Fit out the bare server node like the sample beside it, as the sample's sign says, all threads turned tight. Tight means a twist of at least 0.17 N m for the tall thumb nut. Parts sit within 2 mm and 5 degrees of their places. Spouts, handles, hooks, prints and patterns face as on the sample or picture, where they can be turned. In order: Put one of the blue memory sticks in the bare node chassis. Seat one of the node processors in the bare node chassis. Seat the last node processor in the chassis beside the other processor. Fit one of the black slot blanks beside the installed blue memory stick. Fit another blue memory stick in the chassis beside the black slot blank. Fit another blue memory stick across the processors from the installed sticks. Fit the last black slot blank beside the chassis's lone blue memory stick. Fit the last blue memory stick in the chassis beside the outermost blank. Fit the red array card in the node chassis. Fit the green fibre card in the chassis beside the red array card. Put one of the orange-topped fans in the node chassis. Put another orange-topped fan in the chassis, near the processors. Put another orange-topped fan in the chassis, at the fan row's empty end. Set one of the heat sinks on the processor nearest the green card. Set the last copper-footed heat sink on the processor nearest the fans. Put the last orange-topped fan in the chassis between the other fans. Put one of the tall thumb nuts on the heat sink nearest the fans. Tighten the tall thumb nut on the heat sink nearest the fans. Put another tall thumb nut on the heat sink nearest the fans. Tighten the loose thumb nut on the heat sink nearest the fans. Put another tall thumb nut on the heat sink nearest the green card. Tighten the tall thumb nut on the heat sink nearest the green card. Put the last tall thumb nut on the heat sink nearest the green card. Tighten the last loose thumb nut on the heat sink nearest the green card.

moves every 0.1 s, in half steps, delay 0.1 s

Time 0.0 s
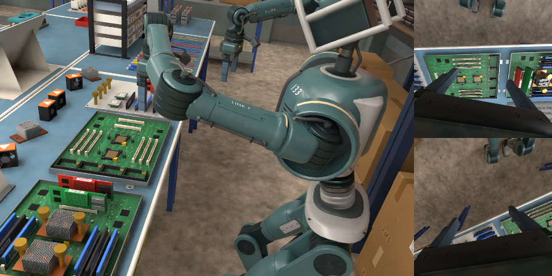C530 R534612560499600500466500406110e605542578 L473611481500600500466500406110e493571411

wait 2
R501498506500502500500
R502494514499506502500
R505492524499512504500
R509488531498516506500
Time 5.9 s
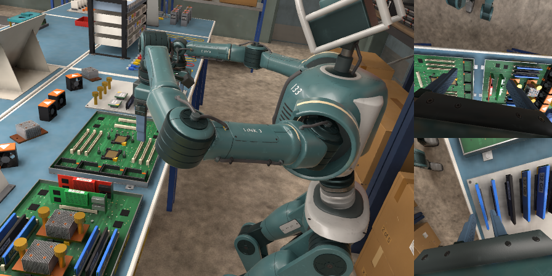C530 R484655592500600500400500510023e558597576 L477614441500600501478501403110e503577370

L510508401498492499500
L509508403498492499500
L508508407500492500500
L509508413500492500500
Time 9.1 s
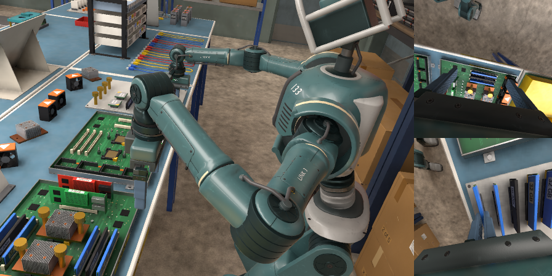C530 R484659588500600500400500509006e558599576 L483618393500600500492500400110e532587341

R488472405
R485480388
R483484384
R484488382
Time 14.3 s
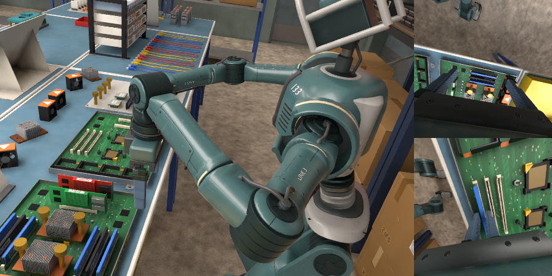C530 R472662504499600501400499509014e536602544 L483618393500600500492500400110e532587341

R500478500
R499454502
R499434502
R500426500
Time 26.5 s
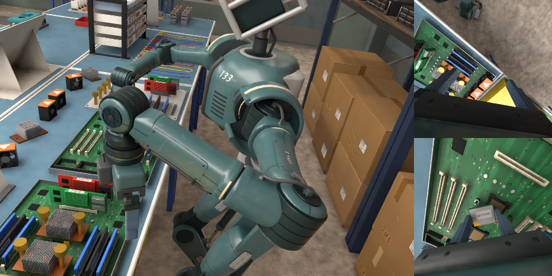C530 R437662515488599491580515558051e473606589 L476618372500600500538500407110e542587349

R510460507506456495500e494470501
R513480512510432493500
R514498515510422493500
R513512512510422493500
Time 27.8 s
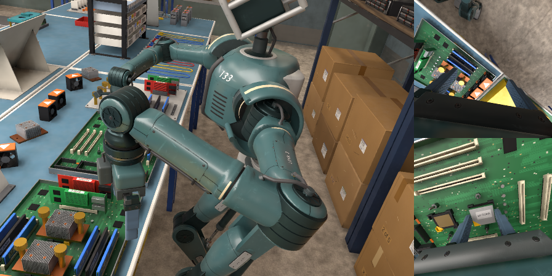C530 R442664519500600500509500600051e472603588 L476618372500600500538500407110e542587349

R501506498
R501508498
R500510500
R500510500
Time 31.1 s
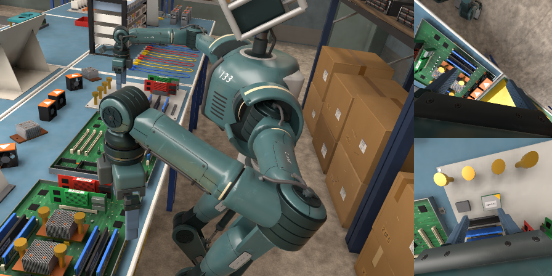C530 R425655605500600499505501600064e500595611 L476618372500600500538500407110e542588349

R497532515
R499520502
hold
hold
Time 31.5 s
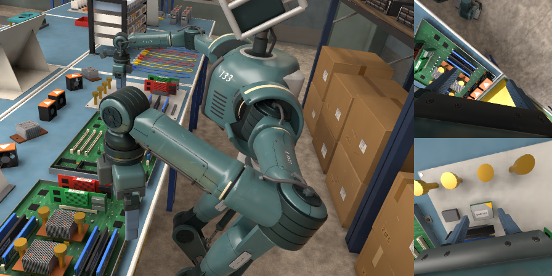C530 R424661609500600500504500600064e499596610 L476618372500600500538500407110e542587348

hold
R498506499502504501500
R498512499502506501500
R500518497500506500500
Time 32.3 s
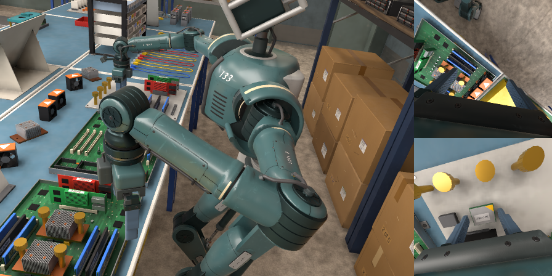C530 R424665608500600500508500600064e499597610 L476618372500600500538500407110e542587349

hold
hold
R500498500
R500490500500500500494
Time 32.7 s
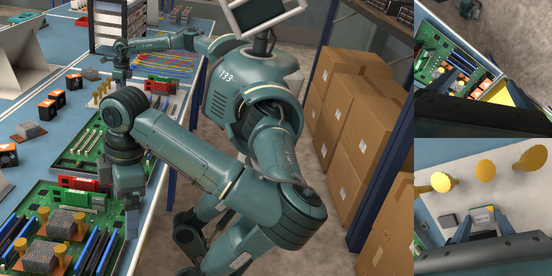C530 R424666608500600500508500600051e498597610 L476618372500600500538500407110e542587349

R500478497500498500500
R502464484500488500500
R505452466500474500500
R508450441500454500500
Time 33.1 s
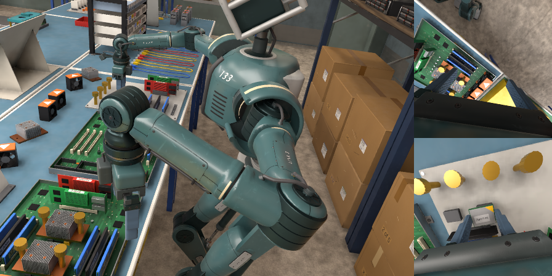C530 R424660606500600500502500600051e499596610 L476618372500600500538500407110e542587349

R510454418501438498500
R512462405500426500500
R513470401498422499500
R513476398498420499500
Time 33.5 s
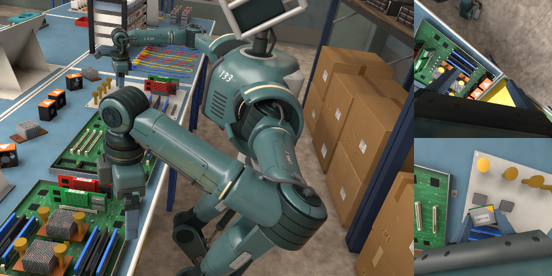C530 R427650585500600501448499585051e499594610 L476618372500600500538500407110e542587349

R514480396498420499500
R515484397498420499500e467494484
R513486398498420499500
R513490398498420499500
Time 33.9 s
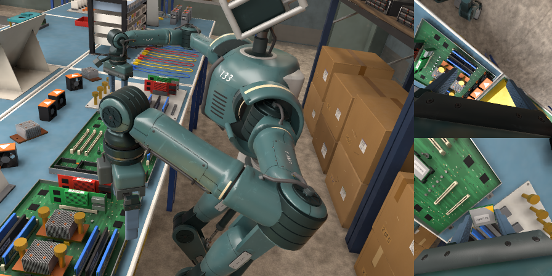C530 R430646562500600501408500539051e491594606 L476618372500600500538500407110e542587349

R515494397498420499500
R515496397500418500500
R513496398499418502500
R513500398497420500500e447498454
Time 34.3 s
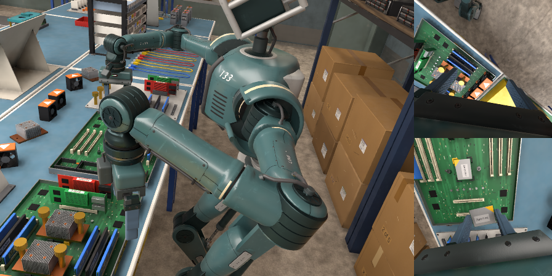C530 R433645542500600501401500485051e483594601 L476618372500600500538500407110e542587348

R513502398498420499500
R513506398500420500500
R514510399500420500500
R514514399498420499500
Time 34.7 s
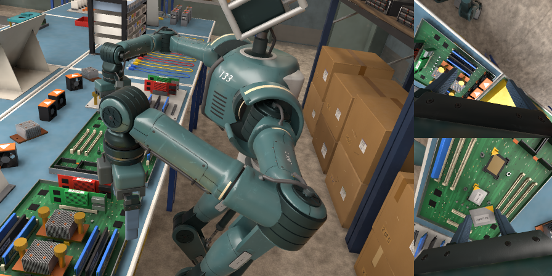C530 R436646517500600501434501425051e468595585 L476618372500600500538500407110e542588349

R514520399497420500500
R514534406497426500500
R512548419497436500500
R507556450500460500500
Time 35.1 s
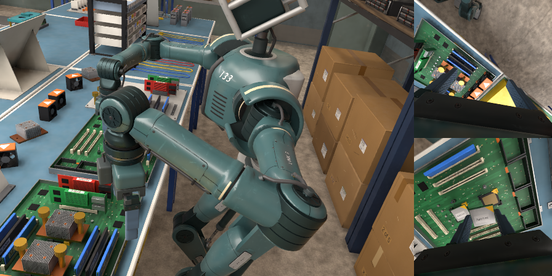C530 R439652498500600500478500402051e461598573 L476618372500600500538500407110e542588349

R503560480500484500500
R500546497499496502500
R502530501
R502512501
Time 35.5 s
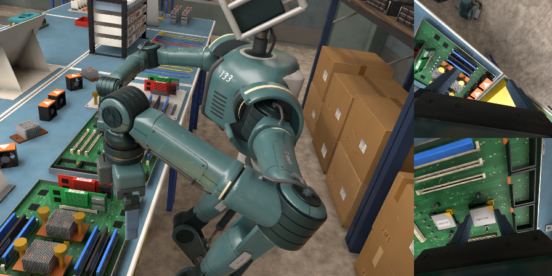C530 R440663494500600500491500400051e460604567 L475618372500600500538500407110e542588349

hold
R499500502
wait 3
R498500499
R498502499501498498500
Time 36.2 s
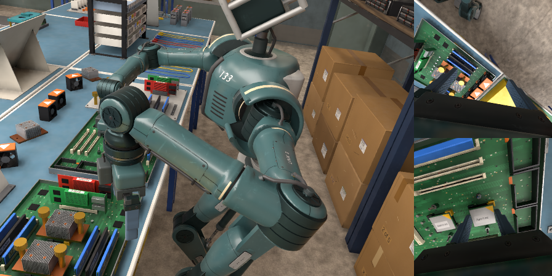C530 R439664494500600500491500400051e460604567 L476618372500600500538500407110e542588349

R500506497
R501508498
R500510500
R500510500
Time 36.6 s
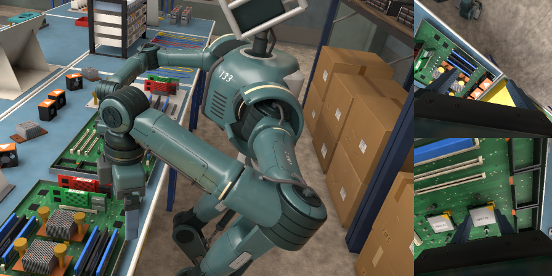C530 R439666494500600501492501400051e460605566 L476618372500600500538500407110e542588349

hold
R500506500
hold
hold
R500500500500500500510
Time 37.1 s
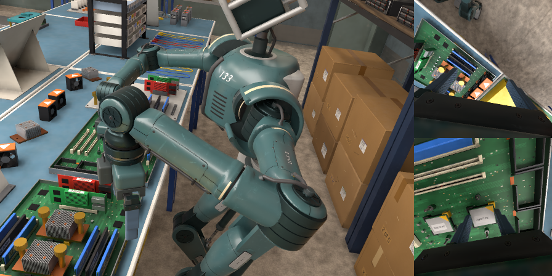C530 R439666494500600501492501400051e460606566 L476618372500600500538500407110e542588349

hold
hold
hold
R500496500
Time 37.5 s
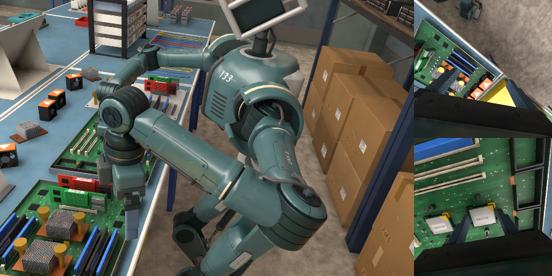C530 R439666494500600501492501400061e460606566 L476618372500600500538500407110e542588349

R500486500
R499466502
R499444502
R505442524500512500460
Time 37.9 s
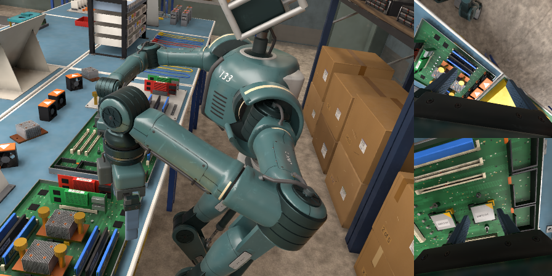C530 R439659494500600501492501400061e459602566 L476618372500600500538500407110e542588349

R518456567500532500460
R527472602500546500463
R531482617500552500500e562482602
R532490620501554498500
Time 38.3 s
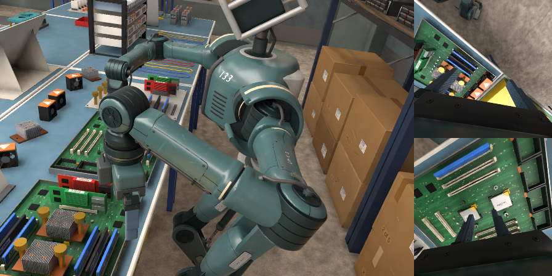C530 R444652514500600500462500408030e469598585 L475618372500600500538500407110e542587349

R532494620501556498500
R533496621501556498500
R532498622501556498500
R530500621501556498500
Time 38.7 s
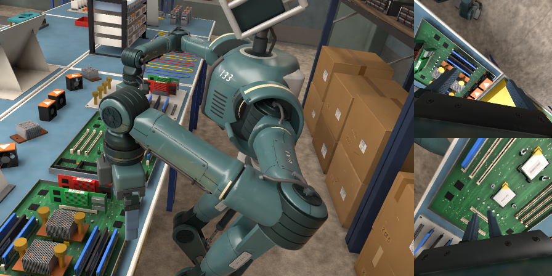C530 R450651537500600500431500428020e484596601 L476618372500600500538500407110e542587348

R532502620500556500500
R532504620500554500500
R530506621503554500500
R530508618503554500500
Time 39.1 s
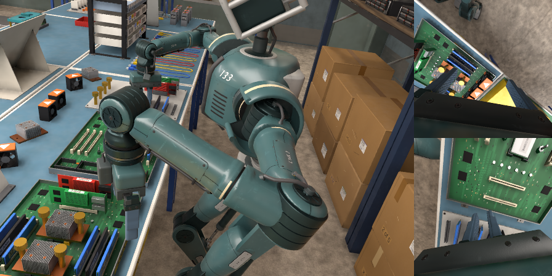C530 R457652564500600499407500463020e510593614 L476618372500600500538500407110e542587348

R530510616500552500500e597484514
R526512603500546500500e578490505
R520516581500538500500
R514518555503526500500
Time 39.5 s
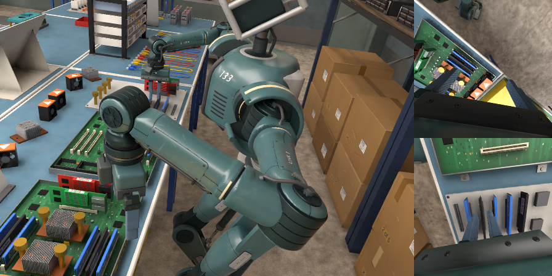C530 R464655589500600499400500503020e533588617 L476618372500600500538500407110e542587348

R509520529503512500500
R503516510500504500500
hold
hold
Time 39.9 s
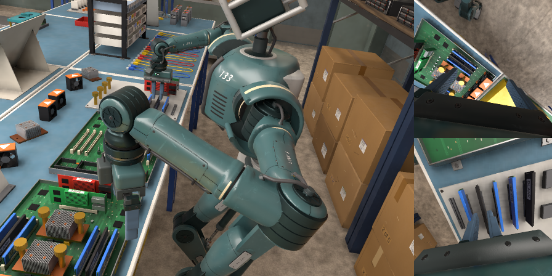C530 R465658593500600499400500509020e535588617 L476618372500600500538500407110e542587349

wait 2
R499508502
R498518503503500500500
R498524503
R499526502
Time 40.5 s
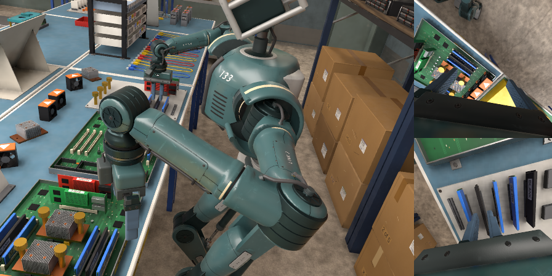C530 R465660594500600501400500509020e534588617 L476618372500600500538500407110e542587348

R502522501
R502514501500498500480
R500506500
hold
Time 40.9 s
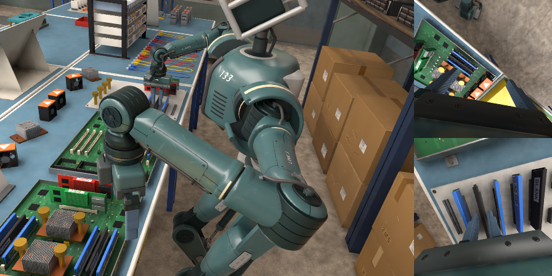C530 R465665594501600501400500508010e533588617 L476618372500600500538500407110e542587348

hold
hold
R500490500
R500478497
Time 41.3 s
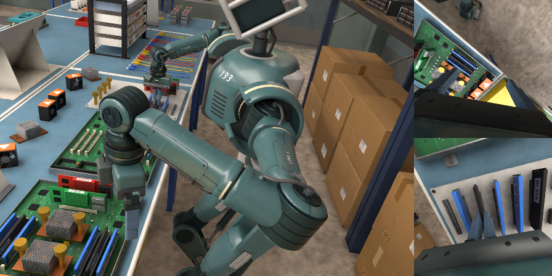C530 R465664594501600501400501508006e533588617 L476618372500600500538500407110e542587348

R500464483
R500456463
R499458430
R500466401
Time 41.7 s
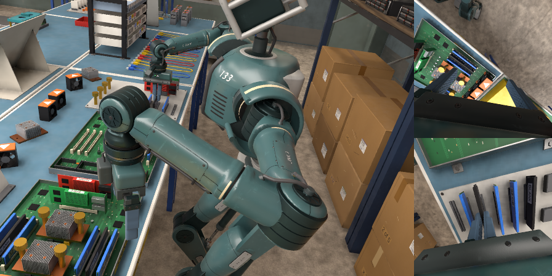C530 R465656588500600501400500508006e532588617 L476618372500600500538500407110e542587349

R501474387
R503480381498502499500
R502486378
R502490378
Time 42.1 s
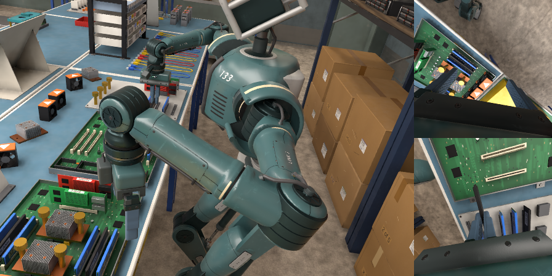C530 R465651563500600501400500509006e515592616 L476618372500600500538500407110e542587349

R501494380e382516461
R500498378
R500502378
R502506378498500499500
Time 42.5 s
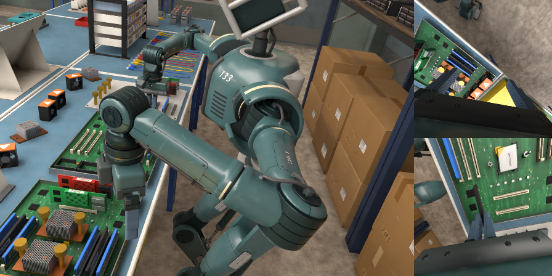C530 R465650539500600501400500509006e495595608 L476618372500600500538500407110e542588349

R502512382
R503518391e411514405
R502526412e436514418
R500530436
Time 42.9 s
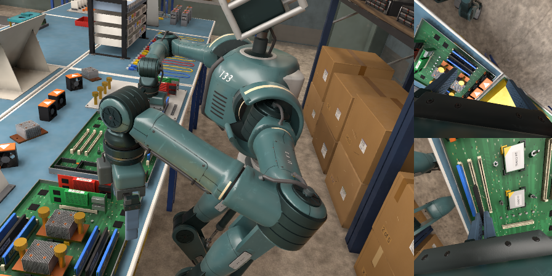C530 R466652513500600501400500509006e471599588 L476618372500600500538500407110e542588349

R500528463
R501522486
R501512498
hold
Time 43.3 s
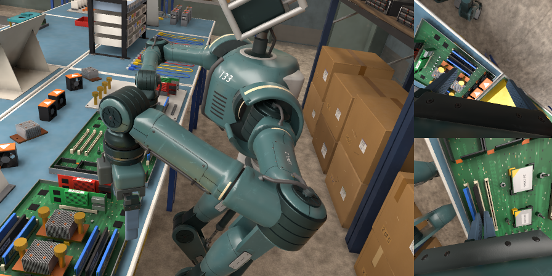C530 R466658504500600500400500509006e466603579 L476618372500600500538500407110e542588349

hold
hold
R499504502
R499508502500500503500
R500512500
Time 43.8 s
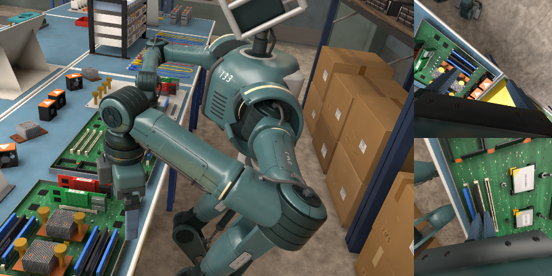C530 R466659504500600500400500509006e466603580 L476618372500600500538500407110e542588349

R500514500
R498514499
R500514500
R500514500
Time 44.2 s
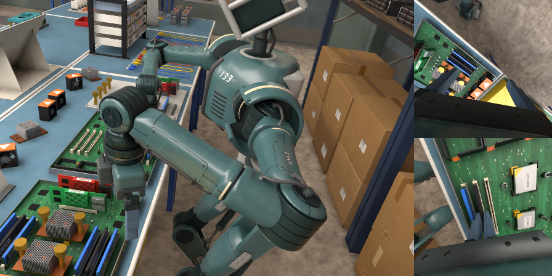C530 R466662504499600500400499509006e466605579 L476618372500600500538500407110e542588349

R499514502
hold
R499508502500500500500
hold
hold
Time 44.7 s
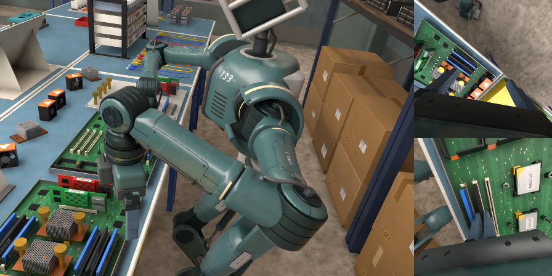C530 R466663504498600501400498509006e466605579 L476618372500600500538500407110e542588349

R499514502
R499520502
R499526502
R499530502
R499532502
R499534502
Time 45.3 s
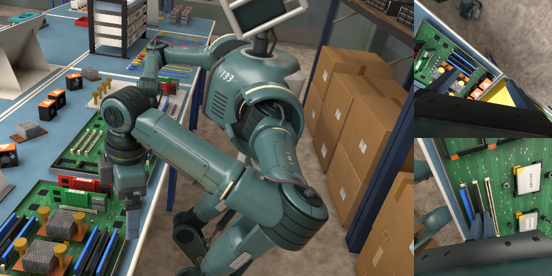C530 R466663504498600501400498508006e466606579 L476618372500600500538500407110e542588349

hold
R499532502
R499526502
R499516502
R499506502
R499496502
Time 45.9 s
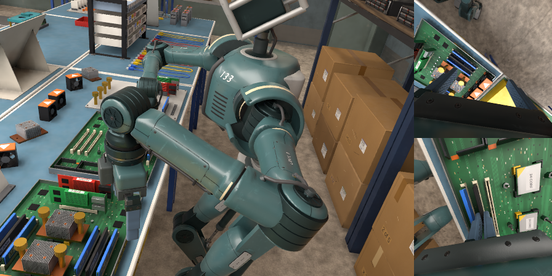C530 R466663504498600501400498508006e466606579 L476619372500600500538500407110e542588349

hold
R498494499
hold
hold
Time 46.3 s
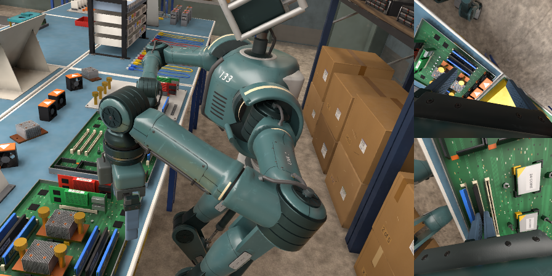C530 R466663504499600501400498509006e466606579 L475618372500600500538500407110e542588349

R499494502500500500510
R499494502500500500508
R500496500
hold
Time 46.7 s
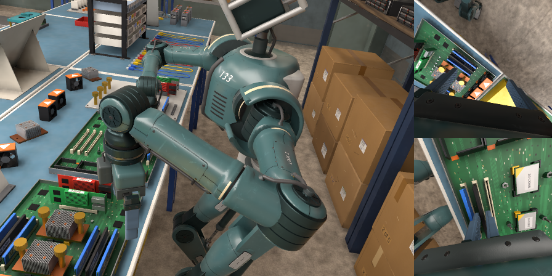C530 R465662504498600501400498509014e466605579 L476618372500600500538500407110e542588349

R500500500
R500492500
R499482504
R499474522
R500470544500500500506
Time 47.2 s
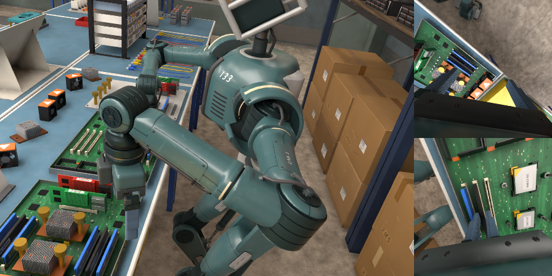C530 R465660504498600501400498509014e466604580 L476618372500600500538500407110e542588349

R501472573
R504478597
R504486610
R505490615
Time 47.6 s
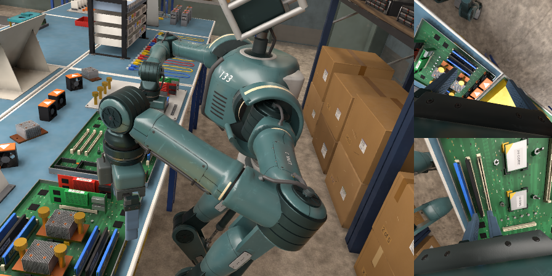C530 R466655520498600501400498509020e477600594 L476618372500600500538500407110e542588349

R507492616
R510494616
R511496617498502499500
R513498618
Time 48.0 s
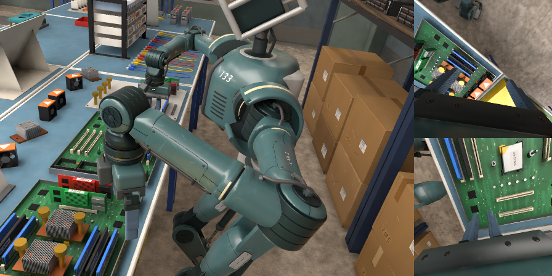C530 R468653548499600500400499509020e510593615 L476618372500600500538500407110e542588349

R513502618
R514504617
R517506612e598482502
R519510606e582490496
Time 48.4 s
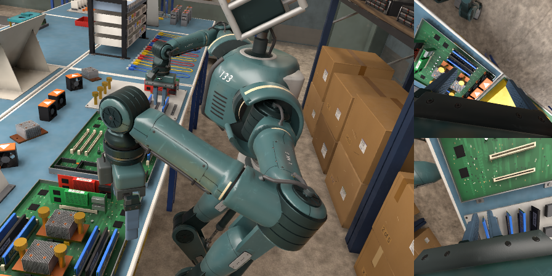C530 R470653571500600499400500509020e530589617 L476618372500600500538500407110e542588349

R515514588
R512516565503500500500
R507518538
R504518518
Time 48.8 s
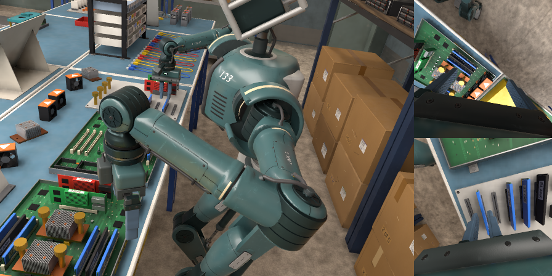C530 R474656592500600500400500509020e544586616 L476618372500600500538500407110e542588349

R501512506
hold
hold
hold
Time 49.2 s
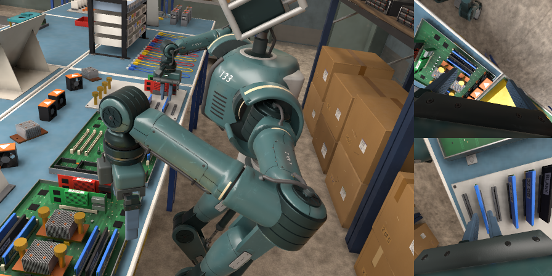C530 R474658593500600500400500509020e544586616 L476618372500600500538500407110e542588349

R500508500
R500516500500498500500
R500522500
R500526500
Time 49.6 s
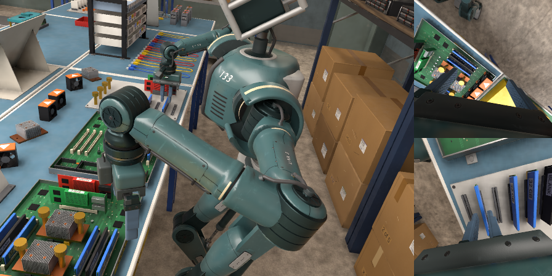C530 R474660593500600500400500508020e544586616 L476618372500600500538500407110e542588349

R500522500
R500514500499500502480
hold
hold
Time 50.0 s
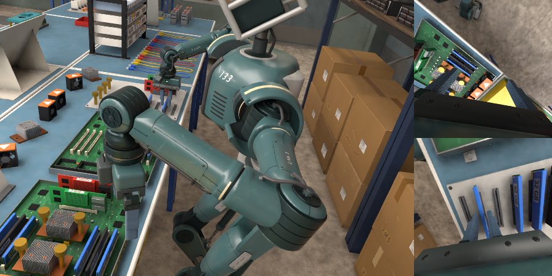C530 R474665593500600500400500508015e542586616 L476618372500600500538500407110e542588349

R500500500
hold
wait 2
R500490500
R500480497
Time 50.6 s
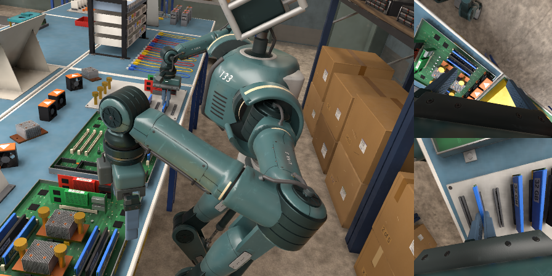C530 R474664593500600500400500508006e543586616 L476618372500600500538500407110e542588349

R497466483
R493456462
R488456432
R484464404501500498500
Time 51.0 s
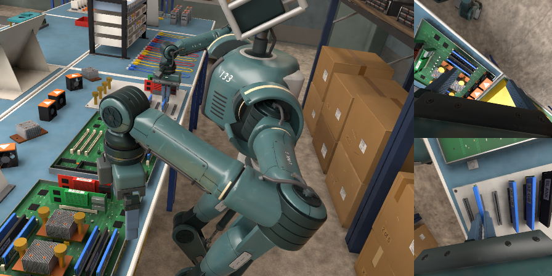C530 R473656587499600500400499509006e540586617 L476618372500600500538500407110e542588349

R481474390
R480482384
R481486380498500499500
R481490380e369524476
